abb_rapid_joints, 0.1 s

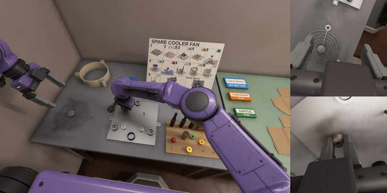R joints 90 -22 58 50 -46 -77 108, 475 161 36, 0 1 -100, -34 -94 -1, 21. L joints 151 104 49 116 -27 -127 -12, 382 396 273, 6 -37 -93, -99 -17 1, 94. Torso joints 774. Base. Head 8 54. Camera 123 10 680, 58 8 -81, 13 -99 0
T_ROB_R: MoveAbsJ [89.8,-22.0,57.5,49.8,-46.0,-77.1,108.5], vmax, fine, tool0;
T_ROB_R: g_MoveTo 20.9;
T_ROB_L: MoveAbsJ [150.8,103.6,49.4,115.9,-27.0,-127.4,-12.2], vmax, fine, tool0;
T_ROB_L: g_MoveTo 94.0;
Set_torso [773.7];
Set_base [0.0,0.0,0.0];
Set_head [7.7,54.0];

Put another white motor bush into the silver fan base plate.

T_ROB_R: MoveAbsJ [89.2,-22.2,57.1,49.4,-46.3,-76.6,108.1], vmax, fine, tool0;
T_ROB_R: g_MoveTo 12.9;
